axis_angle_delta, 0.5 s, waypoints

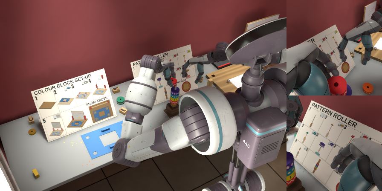R 624 -162 188, -13 28 -95, 91 42 0, 64, tips 22 16 153, 34 100 155, 9 100 155. L 570 4 268, -20 -36 -91, -87 49 0, 41, tips 21 -26 153, 34 -88 155, 9 -86 154. Base. Camera -611 716 1467, 65 -30 -70, -40 -92 2

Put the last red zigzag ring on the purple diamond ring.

right position: 0.0 0.0 0.1; rotation: 0.12 -0.98 -0.15 0.1; gripper: 6.4; thumb: 0.0 -0.1 0.0; index: 0.1 0.0 0.0; middle: 0.0 0.0 0.0
left position: 0.1 -2.5 0.0; rotation: -0.84 -0.51 -0.16 0.2; gripper: 2.6; thumb: 0.1 -1.7 -0.4; index: -0.1 1.0 -0.2; middle: -0.1 0.7 -0.3
base: 0.0 0.0 0.0
